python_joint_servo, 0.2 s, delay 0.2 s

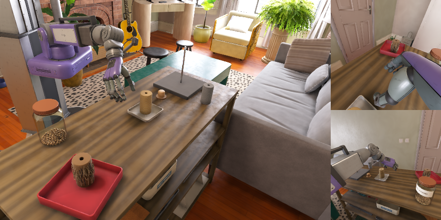R joints 35 103 83 -25 -62 77, 593 -454 135, 51 -8 -86, -14 -99 1, 65, tips 15 7 122, 21 87 123, 4 88 123, -13 87 119, -28 89 104. Torso joints 414. Base. Camera 841 -1162 568, -12 82 -56, 98 19 7
arm.servo_j([0.605, 1.801, 0.083, -0.434, -1.081, 1.350])
arm.gripper.move(0.065)
arm.move_thumb(0.015, 0.007, 0.122)
arm.move_index(0.021, 0.087, 0.123)
arm.move_middle(0.004, 0.088, 0.123)
arm.move_ring(-0.013, 0.087, 0.119)
arm.move_little(-0.028, 0.089, 0.104)
torso.move(0.414)
base.move(0.000, 0.000, 0.000)

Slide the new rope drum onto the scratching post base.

arm.servo_j([0.493, 1.821, 0.051, -0.435, -1.113, 1.357])
arm.move_little(-0.028, 0.090, 0.104)
